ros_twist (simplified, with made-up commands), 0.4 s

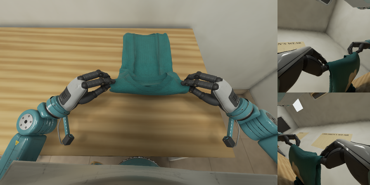R 388 -130 952, 50 79 -35, 19 29 94, 0, tips 16 43 123, 22 56 125, 4 50 123. L 380 102 954, 56 -75 -34, -20 28 -94, 0, tips 17 -44 122, 21 -58 126, 3 -50 123. Base. Camera 167 3 1269, 51 2 -86, 5 -100 0

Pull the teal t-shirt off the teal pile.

right_twist: {linear: {x: -0.057, y: -0.001, z: -0.092}, angular: {x: -0.16, y: 0.10, z: 0.07}}
right_gripper: {position: 0.000}
right_thumb: {thumb_x: 0.000, thumb_y: 0.000, thumb_z: 0.000}
right_index: {index_x: 0.000, index_y: 0.000, index_z: 0.000}
right_middle: {middle_x: 0.000, middle_y: 0.000, middle_z: 0.000}
left_twist: {linear: {x: -0.055, y: -0.003, z: -0.093}, angular: {x: 0.15, y: 0.12, z: -0.04}}
left_gripper: {position: 0.000}
left_thumb: {thumb_x: 0.000, thumb_y: 0.000, thumb_z: 0.000}
left_index: {index_x: 0.000, index_y: 0.000, index_z: 0.000}
left_middle: {middle_x: 0.000, middle_y: 0.000, middle_z: 0.000}
cmd_vel: {linear: {x: 0.000, y: 0.000}, angular: {z: 0.000}}
